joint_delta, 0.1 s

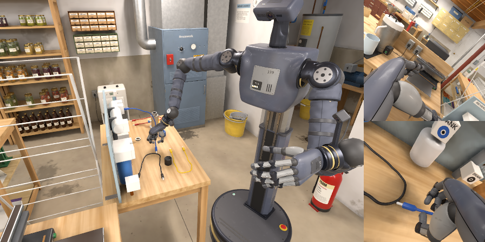R joints 31 79 -84 101 1 -39 115, 405 -486 39, 7 3 -100, 85 -53 4, 8, tips 18 30 106, 18 64 108, 6 44 74, -10 40 66, -21 39 59. L joints 22 15 24 108 68 -74 37, 578 264 425, 29 -93 -24, -96 -28 -9, 96, tips 15 12 123, 21 -106 124, 4 -106 125, -13 -107 122, -28 -104 102. Torso joints 792. Base. Camera 1037 471 766, -59 -67 -45, -75 67 -1

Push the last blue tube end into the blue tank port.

R487478502467472522520501t500500500i500500500m500500500r500500500l500500500
